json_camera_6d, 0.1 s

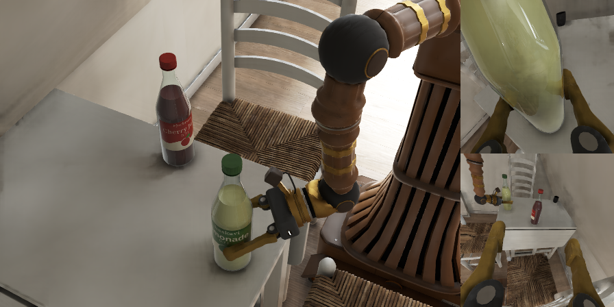R 190 -495 1183, -61 76 -23, -74 -44 51, 100. L -5 140 986, -93 35 9, -20 -72 67, 73. Camera 1684, -1 -68 -74
{"right": {"position": [0.190, -0.495, 1.183], "rotation": [-0.282, -0.483, -0.829, -0.739, -0.442, 0.508], "gripper": 0.100}, "left": {"position": [-0.005, 0.140, 0.986], "rotation": [-0.299, -0.602, -0.741, -0.202, -0.719, 0.665], "gripper": 0.073}}

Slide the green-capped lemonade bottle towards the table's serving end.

{"right": {"position": [0.190, -0.496, 1.184], "rotation": [-0.282, -0.484, -0.828, -0.738, -0.442, 0.509], "gripper": 0.100}, "left": {"position": [-0.002, 0.142, 0.988], "rotation": [-0.302, -0.601, -0.740, -0.205, -0.717, 0.666], "gripper": 0.064}}
